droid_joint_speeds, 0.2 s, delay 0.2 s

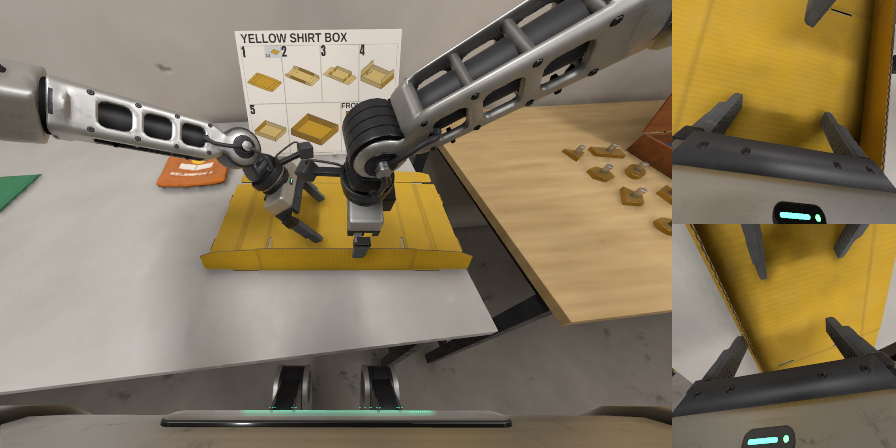R joints 121 15 -124 118 -89 57 9, 380 -40 70, 25 0 -97, 97 -1 25, 110. L joints 104 32 -129 99 -45 30 -57, 442 42 18, 0 -59 -81, -100 1 0, 110. Torso joints 333. Base. Head 0 52. Camera 113 0 400, 62 0 -78, 0 -100 0

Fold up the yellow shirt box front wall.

[0.00, 0.00, 0.00, 0.00, 0.00, 0.00, 0.00, 0.00, 0.00, 0.00, 0.00, 0.00, 0.00, 0.00, 0.00, 0.00, 0.000, 0.000, 0.000, 0.00, 0.00, 0.00]
